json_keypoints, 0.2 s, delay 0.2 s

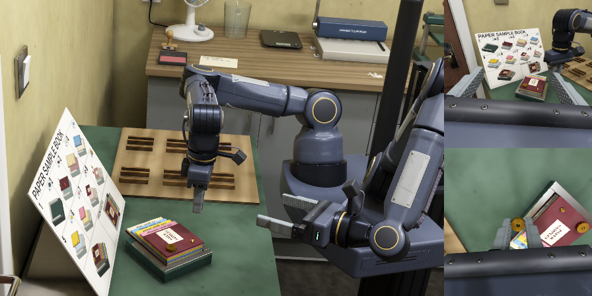R 462 29 109, 0 -1 -100, 43 90 -1, 22. L 405 327 270, 69 -72 -7, -72 -68 -9, 110. Base. Camera 920 1366 966, -32 -84 -44, -95 31 9
{"right": {"points": [462.7, 29.8, 229.2, 453.3, 10.1, 109.4, 471.2, 47.9, 109.1]}, "left": {"points": [322.3, 412.9, 278.7, 358.2, 282.1, 264.1, 452.2, 371.1, 276.4]}, "base": [0.0, 0.0, 0.000]}

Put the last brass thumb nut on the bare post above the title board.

{"right": {"points": [484.0, 105.3, 218.8, 482.5, 90.0, 98.8, 485.9, 120.2, 98.8]}, "left": {"points": [322.2, 413.5, 278.3, 358.1, 282.6, 263.8, 452.1, 371.6, 276.1]}}
